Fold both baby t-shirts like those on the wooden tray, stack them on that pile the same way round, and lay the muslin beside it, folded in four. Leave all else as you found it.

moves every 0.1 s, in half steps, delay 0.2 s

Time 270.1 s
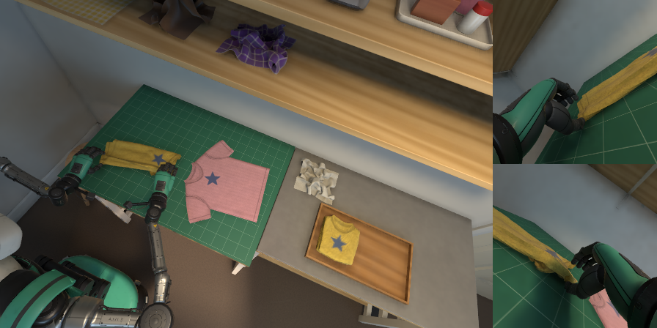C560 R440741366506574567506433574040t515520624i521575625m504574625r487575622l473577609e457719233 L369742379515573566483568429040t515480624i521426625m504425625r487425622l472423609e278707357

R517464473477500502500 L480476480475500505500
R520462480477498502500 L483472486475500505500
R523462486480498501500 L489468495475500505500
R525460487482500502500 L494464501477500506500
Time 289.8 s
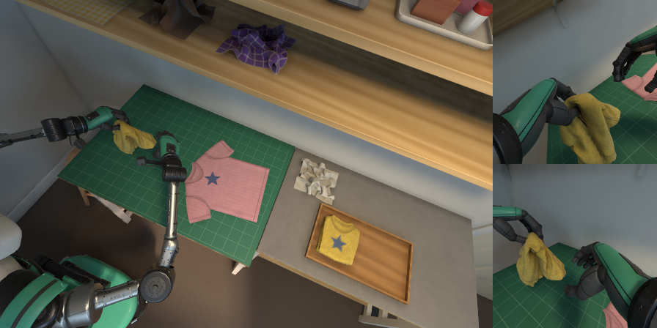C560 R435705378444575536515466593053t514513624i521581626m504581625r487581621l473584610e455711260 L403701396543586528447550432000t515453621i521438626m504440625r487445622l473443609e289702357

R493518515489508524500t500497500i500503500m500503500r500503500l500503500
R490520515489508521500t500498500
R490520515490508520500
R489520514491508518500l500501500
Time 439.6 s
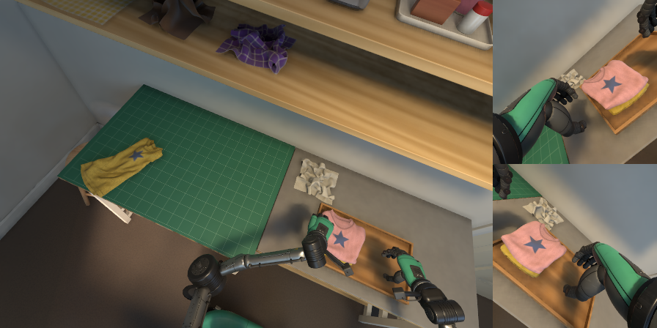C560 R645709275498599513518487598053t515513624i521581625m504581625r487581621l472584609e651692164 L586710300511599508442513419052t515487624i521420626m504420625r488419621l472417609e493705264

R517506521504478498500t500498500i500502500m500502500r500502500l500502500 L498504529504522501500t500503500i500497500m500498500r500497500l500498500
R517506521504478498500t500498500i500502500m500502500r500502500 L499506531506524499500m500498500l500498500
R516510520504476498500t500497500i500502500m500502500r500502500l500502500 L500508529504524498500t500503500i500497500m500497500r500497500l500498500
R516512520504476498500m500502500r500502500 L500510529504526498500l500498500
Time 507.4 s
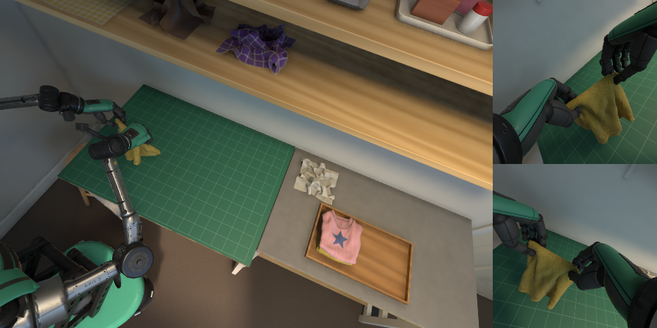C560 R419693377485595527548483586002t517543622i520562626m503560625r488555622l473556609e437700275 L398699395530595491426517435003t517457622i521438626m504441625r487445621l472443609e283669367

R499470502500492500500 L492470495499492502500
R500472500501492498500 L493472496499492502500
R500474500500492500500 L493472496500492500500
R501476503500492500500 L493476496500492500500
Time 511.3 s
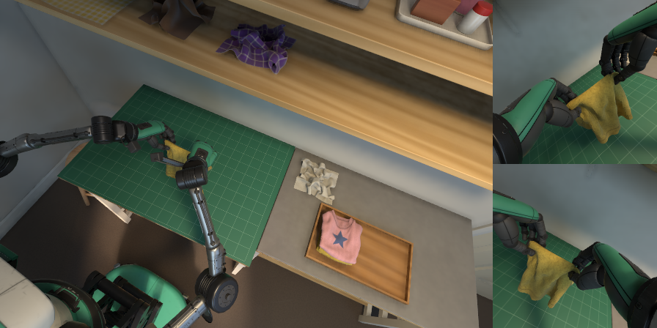C560 R478679351480595524530483594002t518543622i520562626m503559625r488554622l473556609e503692254 L454684363531595497439517422003t517457621i521439626m504441625r487445621l472443609e342663332

B506427508
B506426508
B505426508
B505427508
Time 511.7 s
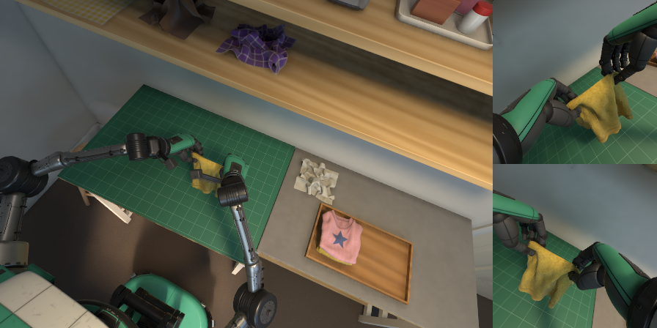C560 R503679340480595523528483594002t518543622i520562626m503559625r488554622l473556609e530692244 L479684353531595498441517421003t517457621i521439626m504441625r487445621l472443609e368663318

B505427508
B505428509
B505429508
B505431508
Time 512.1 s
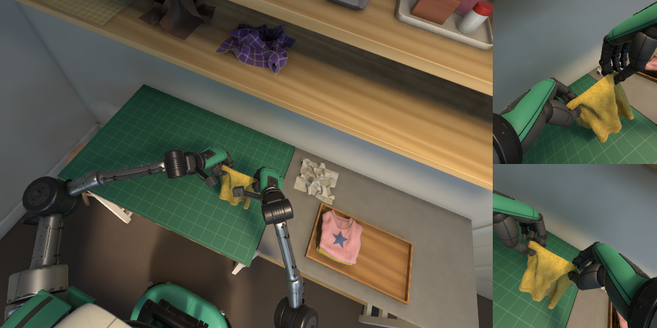C560 R529679330479595523526483595002t518543622i520562626m503559625r488554622l473556609e559692235 L504684342531595498443517419003t517457621i521439626m504441625r487445621l472443609e394663305

B505433507
B505435507
B505438507
B504441507
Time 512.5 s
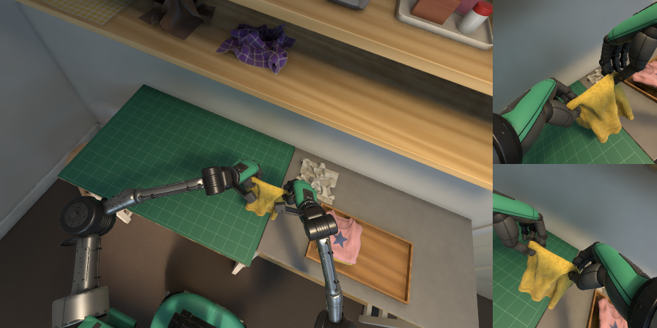C560 R554679322479595522524483596002t518543622i520562626m503559625r488554622l473556609e585692227 L529684333531595499445517418003t517457621i521439626m504441625r487445621l472443609e419663293

B504444506
B503448506
B503452506
B503455505
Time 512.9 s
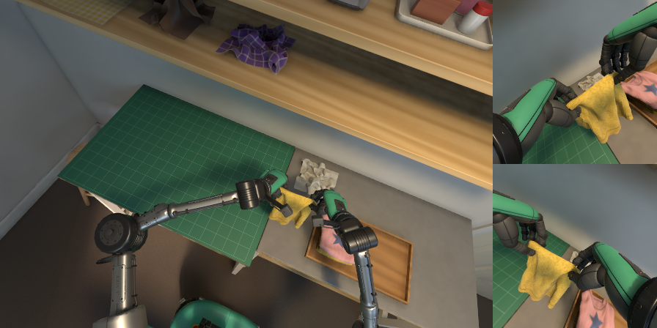C560 R575679315478595522522483596002t518543622i520562626m503559625r488554622l473556609e608692220 L550684325531595500447517417003t517457621i521439626m504441625r487445621l472443609e441663284

B503459504
B503464504
B502469504
B502473503
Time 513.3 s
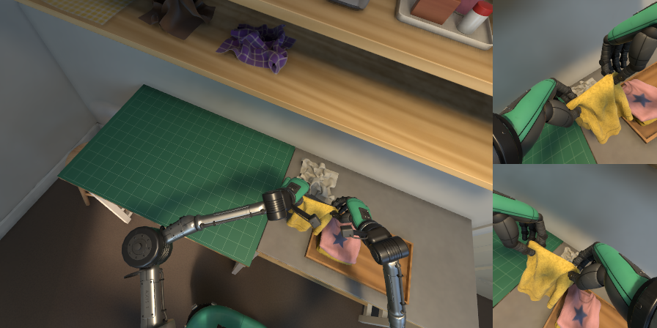C560 R591679310478595521520483596002t518543622i520562626m503559625r488554622l473556609e626692216 L566684320531595500448517416003t517457621i521439626m504441625r487445621l472443609e458663276

B501478502
B501483502
B501488501
B501493501
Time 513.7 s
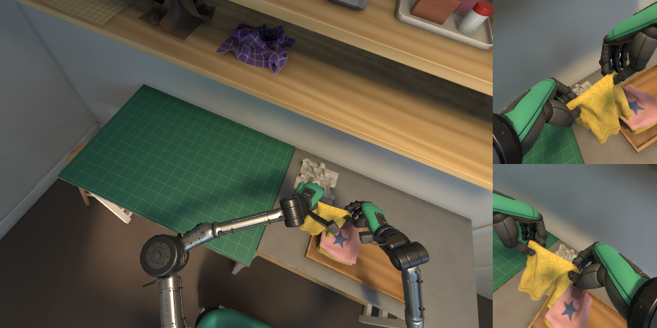C560 R601679307478595521520483597002t518543622i520562626m503559625r488554622l473556609e637692213 L576684317531595501449517416003t517457621i521439626m504441625r487445621l472443609e468663272

hold
hold
hold
hold
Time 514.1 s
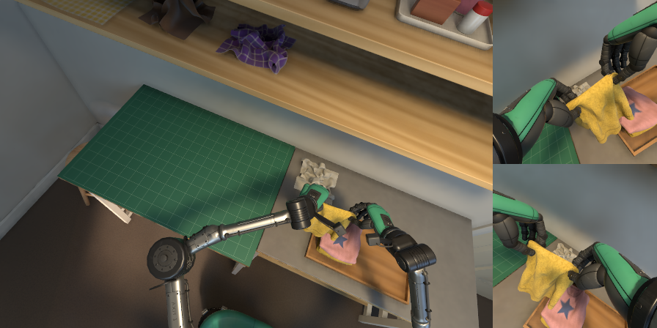C560 R604679306478595521519483597002t518543622i520562626m503559625r488554622l473556609e640692213 L579684316531595501449517416003t517457621i521439626m504441625r487445621l472443609e471663271

hold
hold
hold
hold
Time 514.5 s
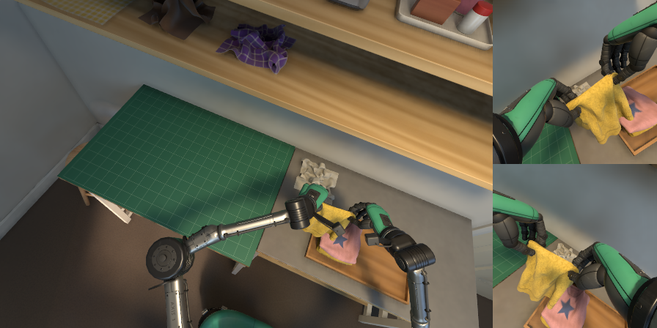C560 R604679306478595521519483597002t518543622i520562626m503559625r488554622l473556609e640692213 L578684316531595501449517416003t517457621i521439626m504441625r487445621l472443609e471663271

R498498499
hold
hold
hold
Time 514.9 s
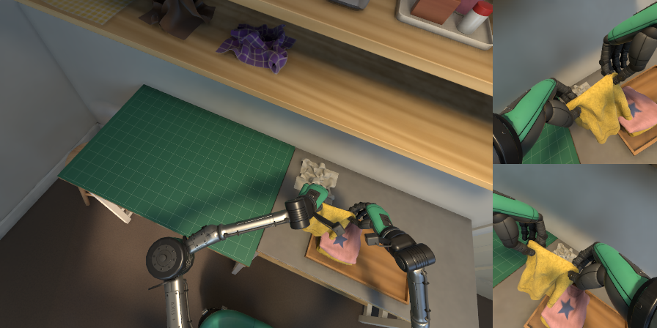C560 R604679306478595521519483597002t518543622i520562626m503559625r488554622l473556609e640692213 L578684316531595501449517416003t517457621i521439626m504441625r487445621l472443609e471663271

hold
hold
hold
R503500499 L501498498
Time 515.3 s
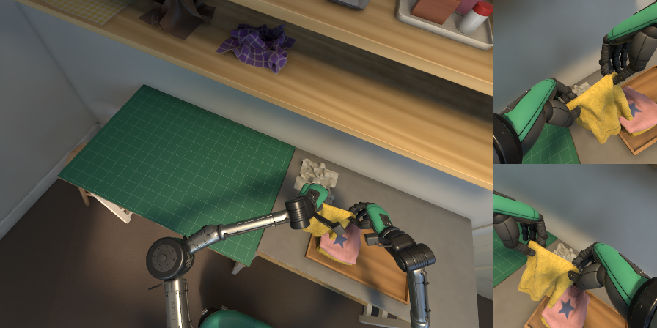C560 R604679306478595521519483597002t518543622i520562626m503559625r488554622l473556609e640692213 L578684316531595501449517416003t517457621i521439626m504441625r487445621l472443609e471663271

R511500502503500499500 L509498501503500499500
R518500502506500499500 L517496504504500498500
R525500502508500498500 L523496505505500496500
R528498504508502498500 L527496506508502495500
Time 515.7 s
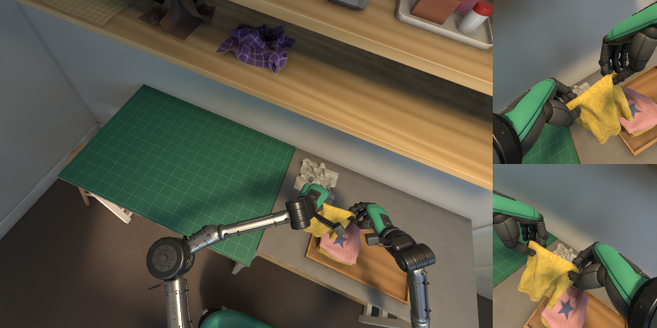C560 R604679306478595522519482597002t518543622i520562626m503559625r488554622l473556609e640692212 L579684316531595501449518416003t517457621i521439626m504441625r487445621l472443609e472663271

R530498505511502498500 L530496505510502495500
R533498505511500498500 L532496506512500493500
R536500504514500497500 L534498506510500492500
R537500505514502497500 L538500508512500493500
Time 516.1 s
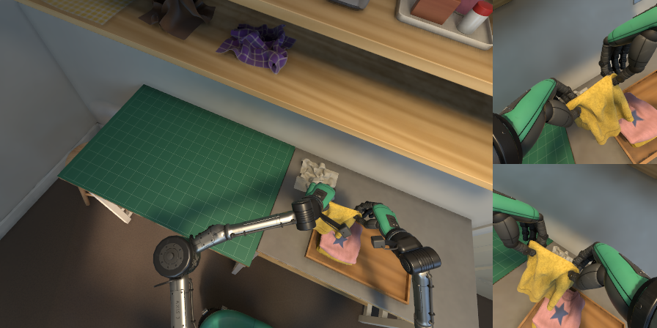C560 R610678307479594528520476595002t518544622i520562626m503559625r488554622l473556609e642693210 L585683318534594506449524417003t517457621i521439626m504441625r487445621l472443609e475663272

R539500506514502497500 L539500509513500492500
R539500506517500496500 L541500510514502490500t501484493
R539502506517500496500 L541502510515502491500
R539502506517502496500 L539502509515500491500
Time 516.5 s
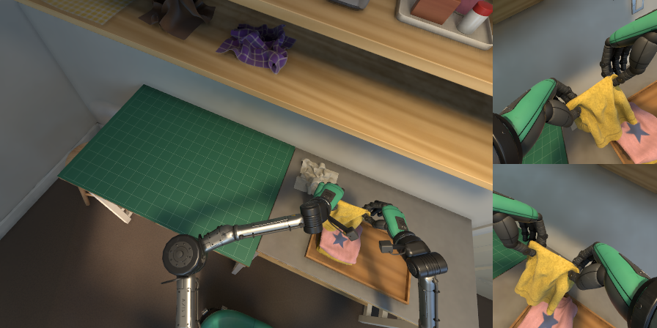C560 R618678309481591537519467592002t518544622i520562626m503559625r488554622l473556609e645696205 L593683319539591513450533420002t517457621i521438626m504441625r487445621l472443609e480664273

R539506506518502495500 L539506509517500489500e527510503
R537510505519500496500 L539508509517500489500e525512502
R537510505518500498500 L538510511517500489500
R536512507517502496500 L537510510515502488500
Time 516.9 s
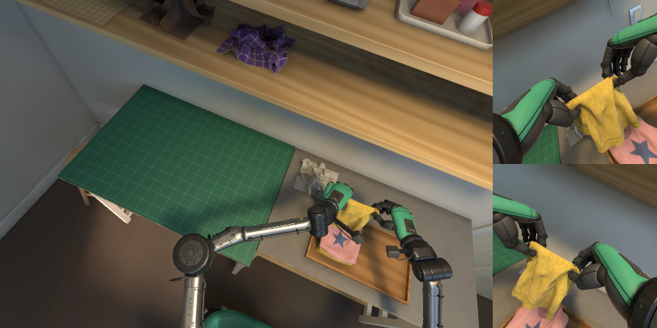C560 R626679311485586548519455587002t518544622i520562626m503559625r488554622l473556609e647700200 L601683322545587523452544424002t517456621i521438626m504440625r487445621l472443609e486667274

R533514507517502496500 L534514510515502488500
R530514505517500496500 L532512509514500490500
R527514506517500496500 L529512507513500492500
R526512505514502497500 L526510507513500492500i499516494
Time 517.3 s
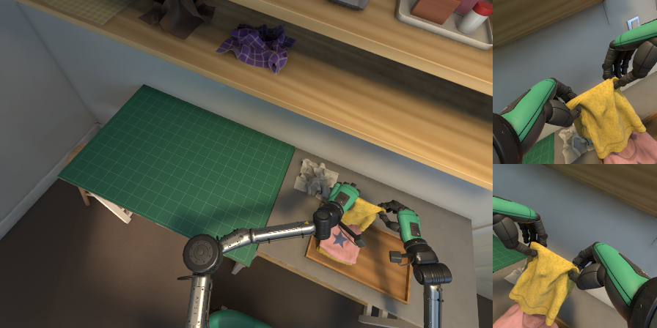C560 R634681313487580559518444581001t518544622i520563626m503559625r488554622l473556609e649704194 L610686324551580531455556431002t517456621i521438626m504440625r487445621l472443609e491671274

R522510503511502498500 L522510507513500492500
R518510502511500498500 L518510505510500492500
R509506501
hold
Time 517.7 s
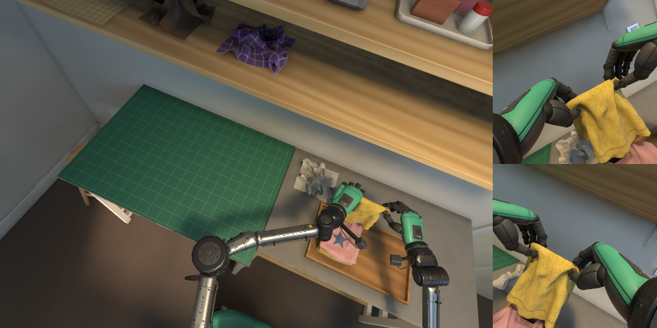C560 R639684314489574567517436574001t518545622i520563626m503559625r488554622l473556609e649707190 L616688326556574538458564436002t517456621i521438626m504440625r487445621l472443609e495676273

L500498500
hold
hold
hold
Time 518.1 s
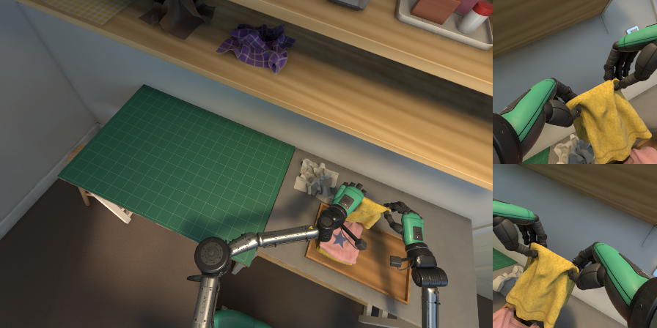C560 R641685314489572569517433572001t518545622i520563626m503559625r488554622l473556609e649708189 L617689327557572540459567437002t517456621i521438626m504440625r487445621l472443609e497678273

hold
hold
R497498501
hold
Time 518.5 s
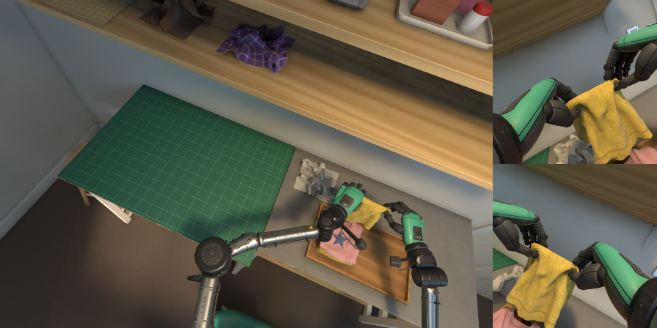C560 R641685314489572569517433573001t518545622i520563626m503559625r488554622l473556609e649708189 L617689327557572539459567437002t517456621i521438626m504440625r487445621l472443609e497678273

hold
hold
hold
hold
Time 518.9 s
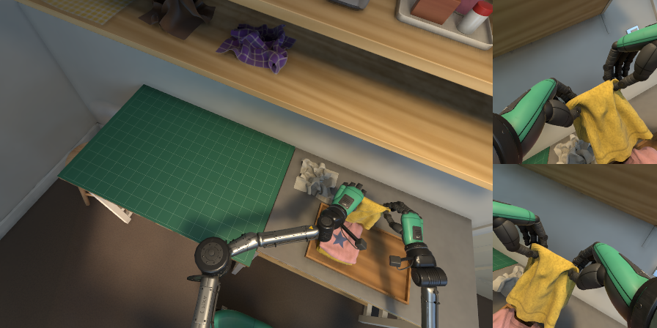C560 R640685315489572569517433573001t518545622i520563626m503559625r488554622l473556609e649708189 L617689327557572539459567437002t517456621i521438626m504440625r487445621l472443609e497678273

hold
hold
hold
hold
hold
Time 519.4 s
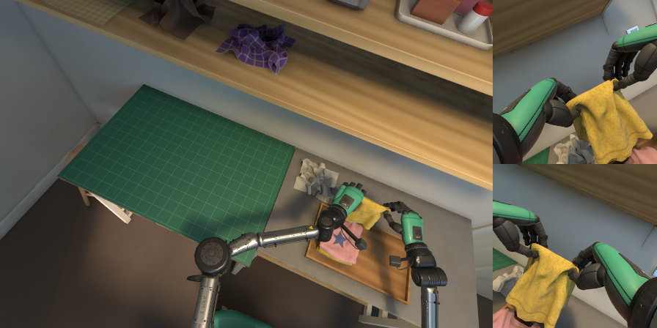C560 R640685315489572569517433573001t518545622i520563626m503559625r488554622l473556609e649708189 L617689327557572539459567437002t517456621i521438626m504440625r487445621l472443609e497678273

R504506505503500499500 L501506506503500499500
R507514512 L504514512
R507520514504500498500 L506518516504500498500
R507518514504500498500 L505518515504500498500
R507520512506500499500 L504518512504500498500e507512497
R506520509 L503518509504498498500e507512497
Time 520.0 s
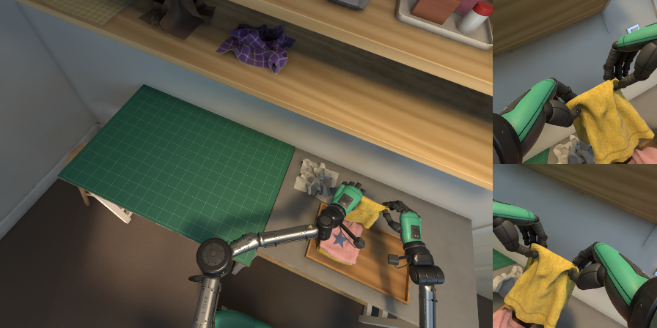C560 R641687317490571570516432571001t518545622i520563626m503559625r488554622l473556609e648708190 L618691329558571541460568439002t517456621i521438626m504440625r487445621l472443609e498680273

R506520506504502498500 L503518507504498498500e505516496
R505518503506502499500 L501518506504500498500e502518497
R502516501 L499518504504500498500e502518497
R500516500503500499500 L499516502504500498500
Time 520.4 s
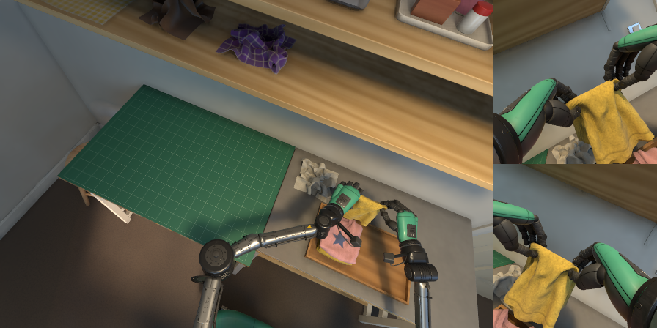C560 R643692319491569572516430569001t518545622i520563626m503559625r488554622l473556609e647710190 L619695331558569543461570440002t517456621i521438626m504440625r487445621l472443609e500683272

R497514493503500499500 L498514496504500498500
R494512484503500499500 L496514488
R490510475503500499500 L490510479501500498500
R487510468 L485510471501500498500
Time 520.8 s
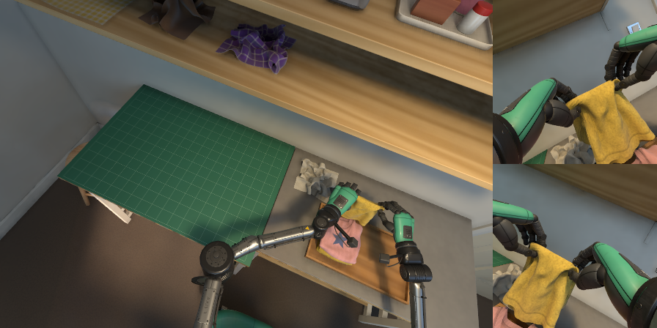C560 R643695319491567574516428567001t518545622i520563626m503559625r488554622l473556609e646712188 L619699331559567544462572442002t517456621i521438626m504440625r487445621l472443609e500687271

R486512467503500499500 L485510469
R487512468 L487512468503500499500
R489512469 L488512471
R486510470 L488512471501500498500e481512497
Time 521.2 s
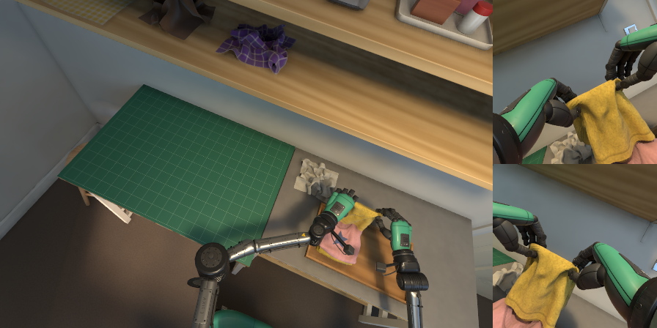C560 R640698313491566575516427566001t518545622i520563626m503559625r488554622l473556609e646716182 L617701326560566545462573443002t517456621i521438626m504440625r487445621l472443609e496690271

R486512470503500499500 L487510472501500498500e481510497
R486512470 L485512471e481512497
R486516470 L488514471501500498500e483516496
R488516471503500499500 L488516471503500499500e484516495
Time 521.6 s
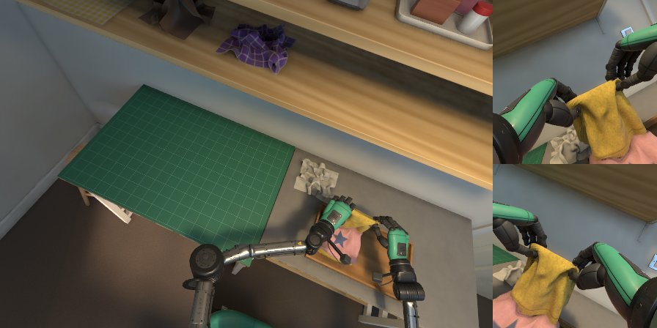C560 R638700307492565576516426565001t518545622i520563626m503559625r488554622l473556609e645719176 L614703320561565546463574444002t517456621i521438626m504440625r487445621l472443609e492693270

R488518471 L490518472503500499500
R488518471503498499500 L489516474504500498500
R487520472503498499500 L487520472
R489520474504500498500 L489520474
